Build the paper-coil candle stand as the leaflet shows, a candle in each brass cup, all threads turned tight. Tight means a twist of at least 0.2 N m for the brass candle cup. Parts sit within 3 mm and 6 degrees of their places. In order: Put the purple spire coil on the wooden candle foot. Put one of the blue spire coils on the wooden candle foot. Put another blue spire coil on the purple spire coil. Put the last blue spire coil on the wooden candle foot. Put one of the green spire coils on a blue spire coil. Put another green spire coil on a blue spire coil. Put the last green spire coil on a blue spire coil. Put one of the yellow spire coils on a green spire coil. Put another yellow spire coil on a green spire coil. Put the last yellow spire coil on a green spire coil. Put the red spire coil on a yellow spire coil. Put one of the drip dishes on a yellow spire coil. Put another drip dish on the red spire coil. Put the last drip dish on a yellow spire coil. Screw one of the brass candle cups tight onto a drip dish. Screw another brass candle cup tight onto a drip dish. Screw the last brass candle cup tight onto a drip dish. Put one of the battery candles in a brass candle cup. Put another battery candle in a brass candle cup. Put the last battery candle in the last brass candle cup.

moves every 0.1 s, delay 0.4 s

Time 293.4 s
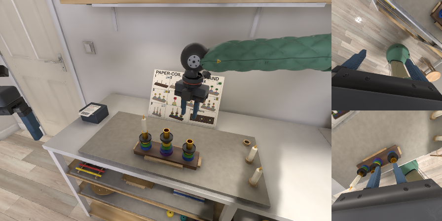C534 R527590374500600500585500447035e646524333 L407570323500600500600500503110e307544252

R552515491500495500500e532518463
R552515491499495500500
R552514492500494500500
R553516492500494499500
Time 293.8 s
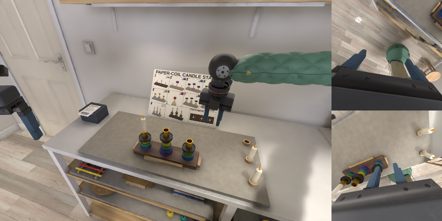C534 R549597370500600501590500456035e664532318 L407570323500600500600500503110e307544252

R550515492500495499500e522516462
R547515492500497500500e519515463
R540514493e514512469
R524515496e507508484
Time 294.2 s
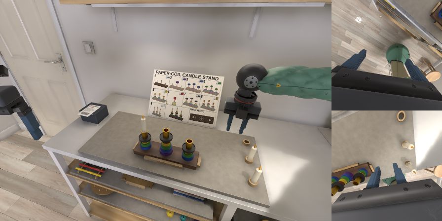C534 R572604367500600500593501464035e678541299 L407570323500600500600500503110e307544252

R508515498500500499500e501506499
R501508500
hold
hold
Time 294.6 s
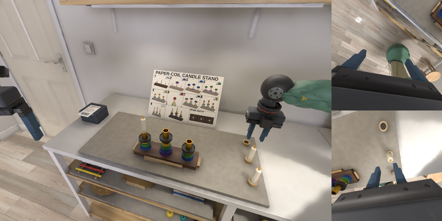C534 R589611364499600500595501468035e687548281 L407570323500600500600500503110e307544252

hold
R500499498
hold
R499500499
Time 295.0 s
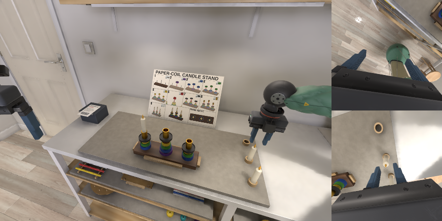C534 R594616364500600500595500468035e688549280 L407570323500600500600500503110e307544252

R498499499
hold
hold
R500499499
